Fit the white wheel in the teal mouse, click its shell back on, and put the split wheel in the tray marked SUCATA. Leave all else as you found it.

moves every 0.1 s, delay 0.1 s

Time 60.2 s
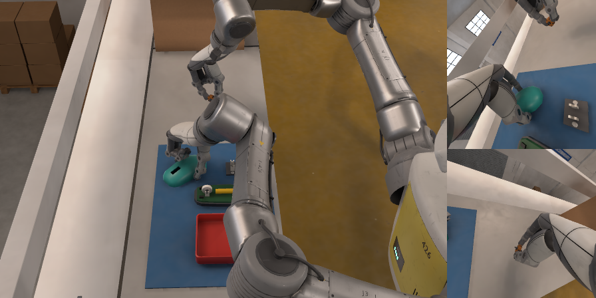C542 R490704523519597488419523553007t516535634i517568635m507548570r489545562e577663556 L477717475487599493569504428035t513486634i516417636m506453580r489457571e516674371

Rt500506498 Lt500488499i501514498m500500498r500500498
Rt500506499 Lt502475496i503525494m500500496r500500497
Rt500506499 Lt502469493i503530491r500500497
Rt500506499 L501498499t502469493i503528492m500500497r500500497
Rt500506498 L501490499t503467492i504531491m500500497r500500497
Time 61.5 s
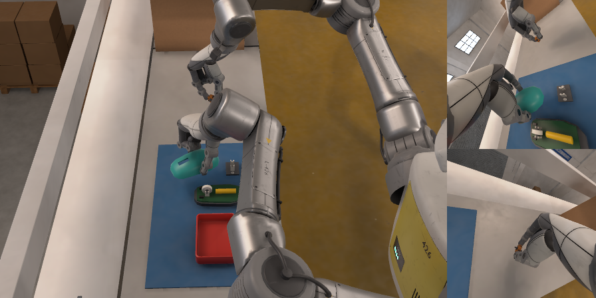C542 R490704523519597488419523553007t516535634i517568635m507548570r489545562e577663556 L486705466485599497546504411032t513484634i518419635m507452569r489455561e516670356

Rt500506498 L521501480500519499500t503468493r499498499
Rt500506498 L520500480500519499500t503468492
Rt500506498 L519500480500518499500t503468492
Rt500506499 L515500484499514499500t503467492
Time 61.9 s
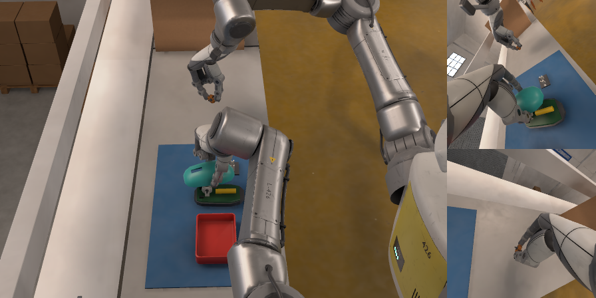C542 R490704523519597488419523553007t516535634i517568635m507548570r489545562e577663556 L494706458484599502520505402033t513484634i517419635m507452568r488453560e515675345

Rt500506499 L511500489499510499500t503468493
Rt500506499 L507500493500506499500t503468493
Rt500506498 L504500497500503499500t503468493
Rt500506498 Lt503468493
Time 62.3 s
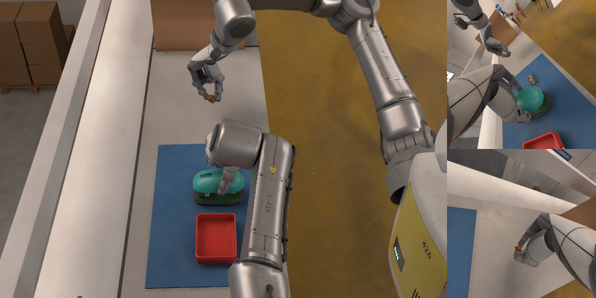C542 R490704523519597488419523553007t516535634i517568635m507548570r489545562e577663556 L497706454485599503507505400033t513484634i517419635m507452568r488453560e515676342

Rt500506498 Lt503468493
Rt500506498 Lt503468493
Rt500506499 Lt503468492
Rt500506499 Lt503468492
